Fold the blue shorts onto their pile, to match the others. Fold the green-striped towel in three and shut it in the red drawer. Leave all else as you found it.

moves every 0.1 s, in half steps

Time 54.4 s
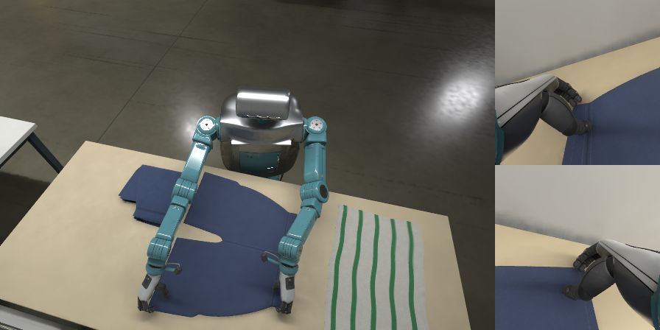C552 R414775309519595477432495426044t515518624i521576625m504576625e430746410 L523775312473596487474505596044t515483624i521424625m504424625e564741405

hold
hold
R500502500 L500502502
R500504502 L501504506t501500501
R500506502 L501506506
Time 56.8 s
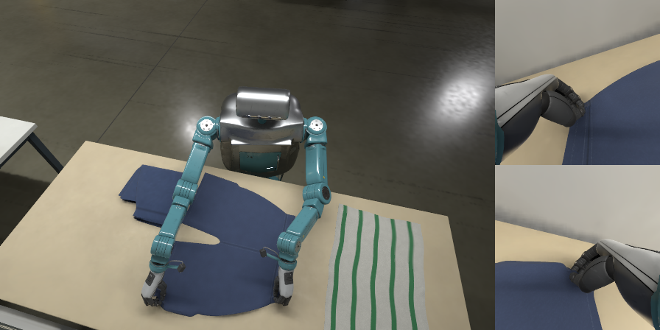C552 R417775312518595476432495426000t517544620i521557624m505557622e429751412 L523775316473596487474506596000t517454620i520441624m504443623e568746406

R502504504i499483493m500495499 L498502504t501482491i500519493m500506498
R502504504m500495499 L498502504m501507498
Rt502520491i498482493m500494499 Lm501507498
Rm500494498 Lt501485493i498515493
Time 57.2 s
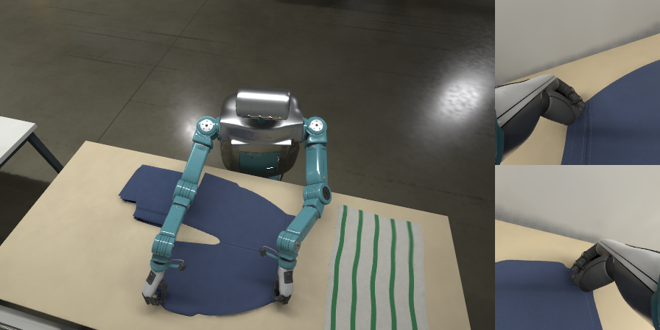C552 R417775312518595476432495426000t517544621i521557624m504555623e429752412 L522775317474596487474506596000t517450619i522445624m504444623e568747407

Rt502521490i499481492m500494498 Lm500507497
Rt503522489i500480491m500493497 Lt501484492i497516492m500508497
hold
Rm501493498
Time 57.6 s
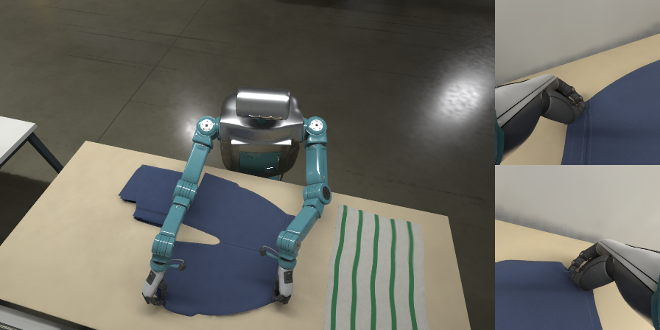C552 R417775312518595476432495426000t518545621i527555624m504554622e429752412 L522775317473596487474506596000t517449619i523445624m503444623e568747406

Rt501522489i493483493
hold
Rm500493497 Li497517493
Rt502523488
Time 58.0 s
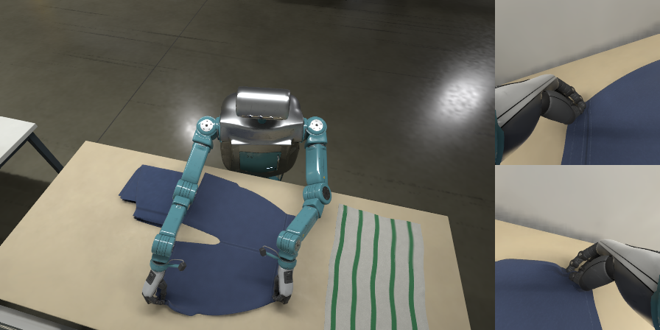C552 R417775313518595476432495426000t517545622i529553624m504554623e429752412 L522775317473596487474506596000t517449619i525446624m503444624e568747406

Lt502484492m501508497
Li493511494m501509497
Lt502485492
R500502500 L500502500i495511494
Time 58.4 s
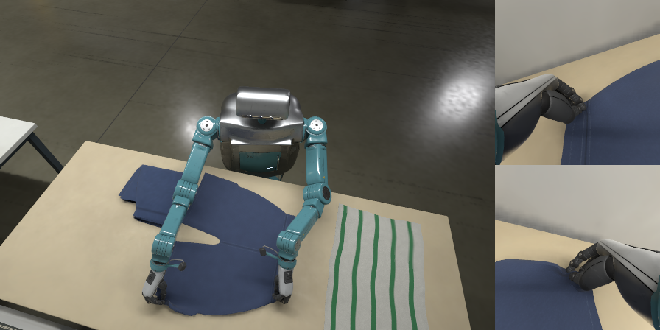C552 R417775312518595476432495426000t517545621i529553624m504553623e429752412 L522775317473596487474506596000t515447619i523450623m503444624e568747406

R502496502 L500496502t505485492i499514493m502510496
R502486504 L502486504
R501476506 L503476506t506485492
R501470506m501493497 L503472506
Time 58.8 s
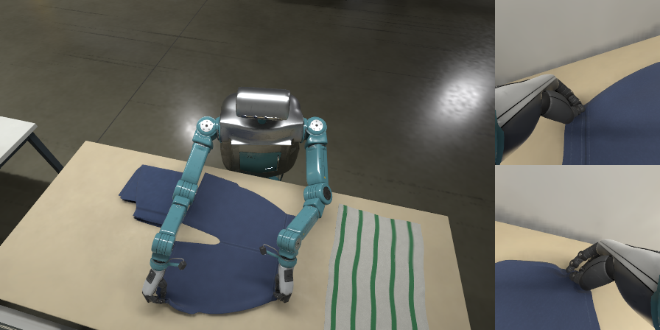C552 R418773313519595477432495426000t517546621i529552624m504553623e429752412 L522772318473596488474505596000t512447619i519450623m502442625e569746406

R501472506 L503474506
R500480504 L502480504
R500490502 L502488502
hold
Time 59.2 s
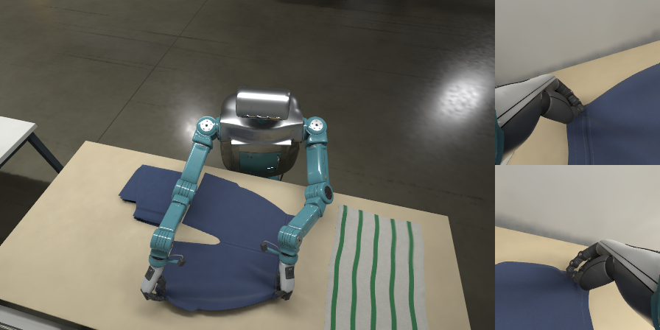C552 R418768314519595477432495426000t517546621i529552624m504553623e429751412 L523768318473596487474506596000t512447619i519450623m502442625e570745406

hold
hold
hold
R503468508494500503500 L501488512492500503500
R505438516490500503500 L502474522484500505500
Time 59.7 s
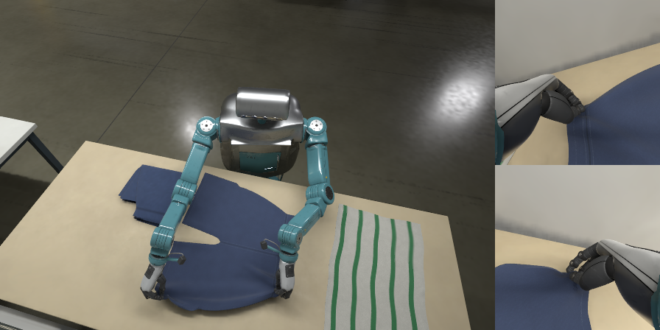C552 R418764315518595474433492427000t517546621i529552624m504553623e428751412 L523766320472595484474509596000t511447619i519450623m502442626e571746406

R506432522488502503500 L504470524484500503500
R506446522490500503500i491485493 L502474518488500503500
R506454524492500503500 L501478516490500503500
R507454528492500501500i493483492 L504478518492500503500
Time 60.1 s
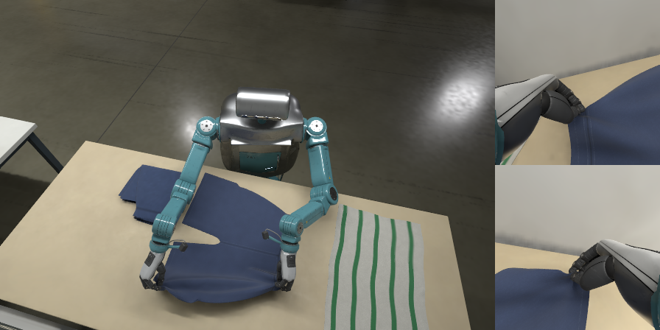C552 R419753319516593468433487427000t515546621i523554625m504553623e427753413 L523761323470592476474516595000t511447619i519450623m502442626e577750408

R507454532492500501500i497481491 L506478520492500501500m502512494e524504504
R507460530492500503500t504523489e485508507 L504480520492500501500
R506476520e488504505 L503488512
Ri498480490m501492496 L500496504498500502500
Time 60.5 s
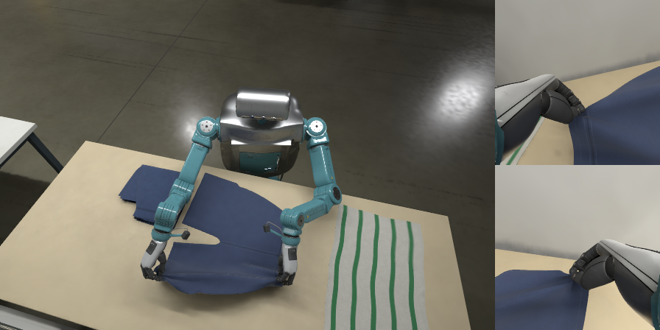C552 R421745325514592463433482428000t514547622i522555625m504554624e425755415 L524757327469591471473521594000t511447619i519451622m501442626e581752409

Rt505523488i498479490m501491496
hold
hold
L500502500
hold
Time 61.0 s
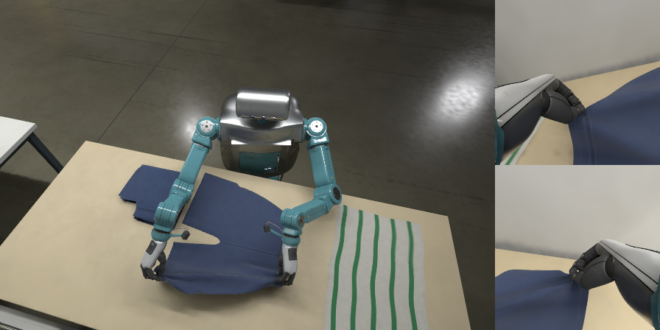C552 R421745325515592463433482428000t514547622i522555625m503554624e425754415 L524757326469590471473521594000t511447619i519451622m501442626e581752409

Re501494506 Le499494506
R500502500e501490512 L500502500e499488510
Re503486514 Le499484512
Re503486516 Le499482514
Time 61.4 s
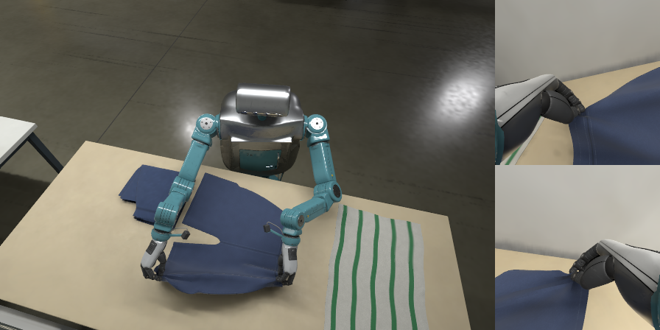C552 R421745325515592463433482428000t514547622i522555625m503554624e425753416 L524757327469590471473521594000t511447619i519451622m501442626e581750410

Re504482518 Le497480516
Re504478520 Le496476518
R500502500e504476520 Le496472518
Re504472522 Le494470521
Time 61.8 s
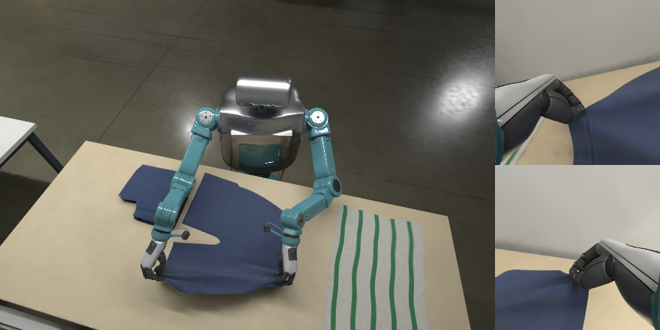C552 R421746325515592463433482428000t514547622i522555625m503554624e426748420 L524757326469590471473521594000t511447619i519451622m501442626e580745414

Re504470522 Le494468521
Re506468522 Le492468521
Re506468522 Le492466521
Re506466520 Li501513494e490464519
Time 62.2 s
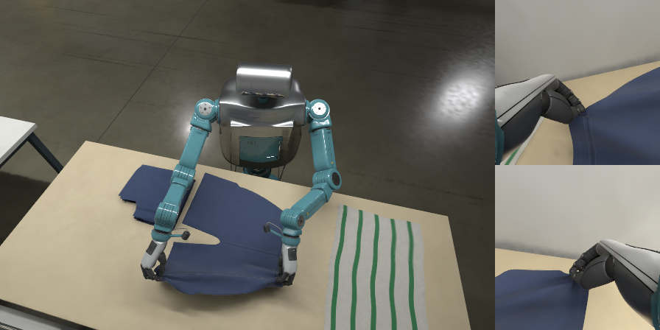C552 R421746325515592463433482428000t514547622i522555625m503554624e427741425 L524758326469590471473521594000t511447619i519451622m501442626e578738418

Re506466520 Le490464519
Re506466518 Lt507484491e489464517
Re506464518 Lm503513494e487464517
R500498500e505464516 Le485464515
